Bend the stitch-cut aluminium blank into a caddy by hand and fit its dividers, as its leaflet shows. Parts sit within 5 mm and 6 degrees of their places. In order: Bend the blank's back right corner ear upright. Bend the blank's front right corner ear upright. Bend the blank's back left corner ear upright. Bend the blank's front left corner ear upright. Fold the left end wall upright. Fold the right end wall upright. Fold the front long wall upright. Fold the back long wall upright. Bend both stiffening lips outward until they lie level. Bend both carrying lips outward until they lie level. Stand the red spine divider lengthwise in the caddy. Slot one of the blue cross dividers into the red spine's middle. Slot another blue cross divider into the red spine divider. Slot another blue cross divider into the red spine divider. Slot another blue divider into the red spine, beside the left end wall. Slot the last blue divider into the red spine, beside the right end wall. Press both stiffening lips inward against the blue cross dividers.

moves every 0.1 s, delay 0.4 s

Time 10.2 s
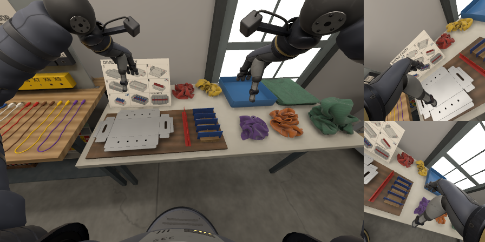C547 R547555334500600500505500600096t515488623i521606624m504606625r487607622l472604602e616536281 L450559354500600500495500400096t515512623i521394624m504394625r487393622l472396602e382545298

hold
R500497500 L500497500
R500491500e500491500 L500491500e500491500
R500482500e500482500 L500482500e500482500
R500476499e500477500 L500476499e500477500
R500473499e499476501 L500473499e501476501
R500475500e499477501 L500475500e501477501
R500477500e500477500 L500477500e500477500
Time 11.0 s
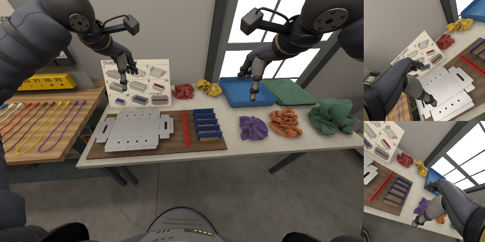C547 R547554334500600500505500600096t515488623i521606624m504606625r487607622l472604602e616537280 L450558354500600500495500400096t515512623i521394624m504394625r487393622l472396602e382546298

R500481500e501479499 L500481500e499479499
R500488500e501484499 L500488500e498484499
hold
hold
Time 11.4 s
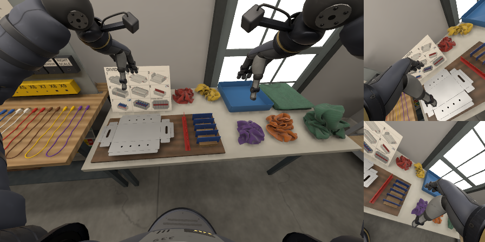C547 R547553334500600500505500600096t515488623i521606624m504606625r487607622l472604602e615537281 L450557354500600500495500400096t515512623i521394624m504394625r487393622l472396602e383545298

R500500500
L500498500
hold
B500500501
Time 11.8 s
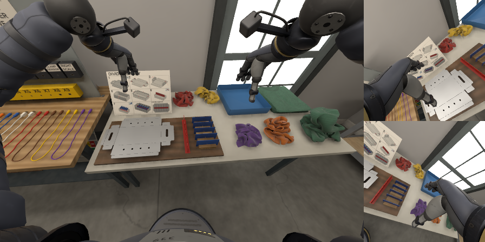C547 R547555334500600500505500600096t515488623i521606624m504606625r487607622l472604602e616536281 L450559354500600500495500400096t515512623i521394624m504394625r487393622l472396602e382545298

B500500506
B500500513
B500500522
L498500500 B500500529
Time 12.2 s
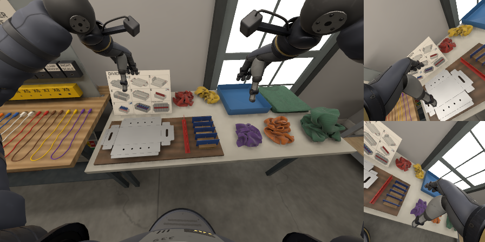C547 R547555334500600500505500600096t515488623i521606624m504606625r487607622l472604602e616536281 L450559354500600500495500400096t515512623i521394624m504394625r487393622l472396602e382544298

R498499500 B500500537
B500500543
R499500500 L499500499 B500500550
B500500556
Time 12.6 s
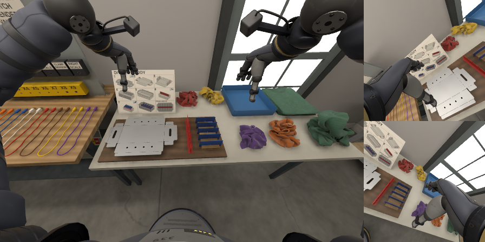C547 R547555334499600500505500600096t515488623i521606624m504606625r487607622l472604602e616536279 L450559354500600500495500400096t515512623i521394624m504394625r487393622l472396602e383544299

R499500500 B500500562
B500500567
L499500500 B500500571
B500500575
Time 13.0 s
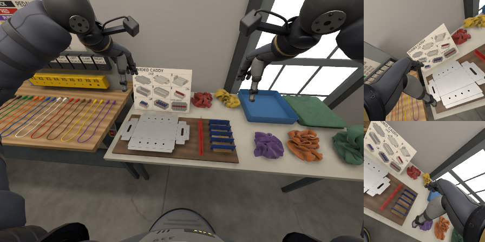C547 R547555334499600500505500600096t515488623i521606624m504606625r487607622l472604602e617536278 L450559354500600500495500400096t515512623i521394624m504394625r487393622l472396602e384545300

B500500578
B500500581
B500500582
B500500583
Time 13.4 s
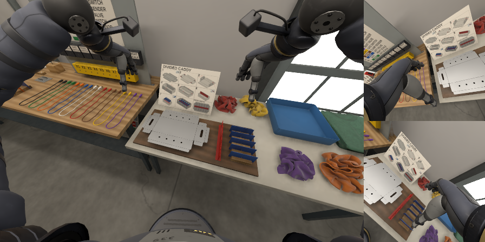C547 R547555335499600500505500600096t515488623i521606624m504606625r487607622l472604602e617536277 L449559354500600500495500400096t515512623i521394624m504394625r487393622l472396602e384545301

B500500584
B500500584
B500500582
B500500580
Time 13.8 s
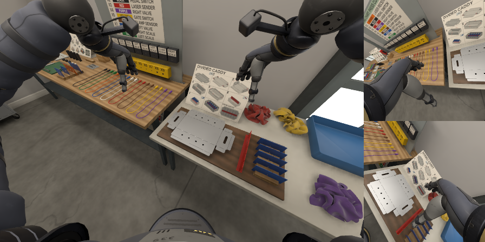C547 R547555335500600500505500600096t515488623i521606624m504606625r487607622l472604602e617536277 L449559354500600500495500400096t515512623i521394624m504394625r487393622l472396602e385545301

B500500577
B500500574
B500500569
B500500565
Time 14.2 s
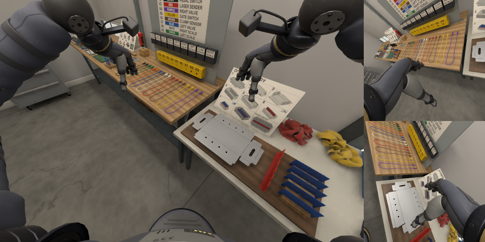C547 R547555335500600500505500600096t515488623i521606624m504606625r487607622l472604602e617536277 L449559354500600500495500400096t515512623i521394624m504394625r487393622l472396602e385545301

B500500559
B500500554
B500500547
B500500540
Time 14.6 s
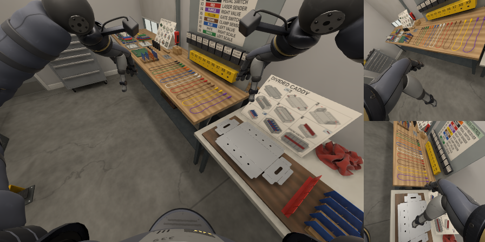C547 R547555335500600500505500600096t515488623i521606624m504606625r487607622l472604602e617536278 L449559354500600500495500400096t515512623i521394624m504394625r487393622l472396602e384545300

B500500533
B500500526
L502500500 B500500518
R502500499 B500500510
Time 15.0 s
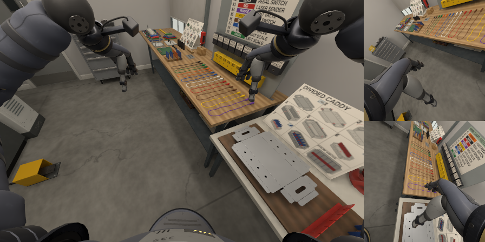C547 R547555335500600500505500600096t515488623i521606624m504606625r487607622l472604602e617536279 L449559354500600500495500400096t515512623i521394624m504394625r487393622l472396602e383545299

B502500504
B510500500
B523500499
B537500499
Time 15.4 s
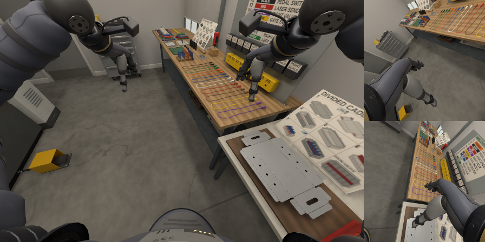C547 R547555334500600500505500600096t515488623i521606624m504606625r487607622l472604602e616536281 L450559354500600500495500400096t515512623i521394624m504394625r487393622l472396602e383545298

B548500500
B555500500
B560500500
B561500500
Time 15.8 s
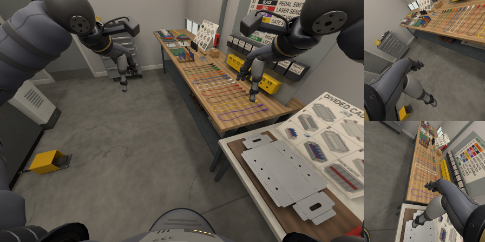C547 R547554335500600501505499600096t515488623i521606624m504606625r487607622l472604602e616536280 L450558355500600501495501400096t515512623i521394624m504394625r487393622l472396602e382545298

B559500500
B554500500
B546500500
B535500500
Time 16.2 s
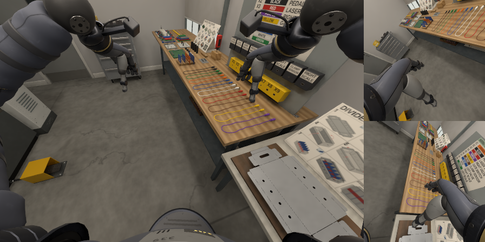C547 R547555334500600500505500600096t515488623i521606624m504606625r487607622l472604602e616536277 L450559354500600500495500400096t515512623i521394624m504394625r487393622l472396602e382545295

B522500500
L500497495 B509500499
B501500495
B499500487
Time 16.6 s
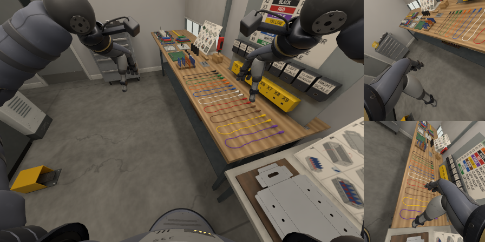C547 R547555334500600499505501600096t515488623i521606624m504606625r487607622l472604602e616536277 L450559354500600499495499400096t515512623i521394624m504394625r487393622l472396602e382544295

B499500478
R502501502 L502501502 B500500470
B500500463
B500500455
